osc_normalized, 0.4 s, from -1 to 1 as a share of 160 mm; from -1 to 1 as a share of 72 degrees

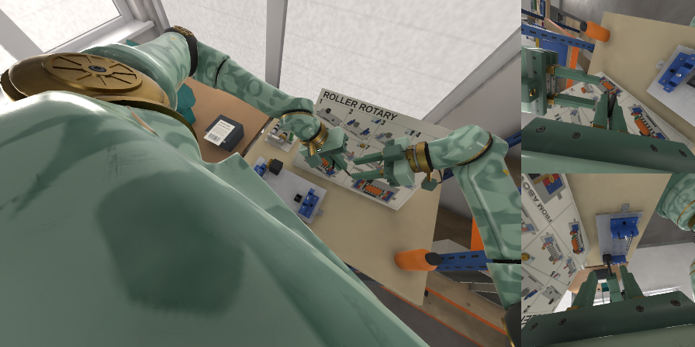R 438 71 213, -33 57 -76, -87 -50 0, 41. L 414 109 208, 39 -64 -67, -34 57 -75, 4. Base. Head 50 62. Camera 66 49 664, 30 36 -88, 77 -64 0

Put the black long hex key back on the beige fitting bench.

[-0.010, 0.010, -0.017, 0.003, -0.002, -0.003, 0.26, 0.001, -0.001, -0.003, 0.000, 0.000, 0.000, 1.00, 0.000, 0.000, 0.000, 0.000, 0.000]
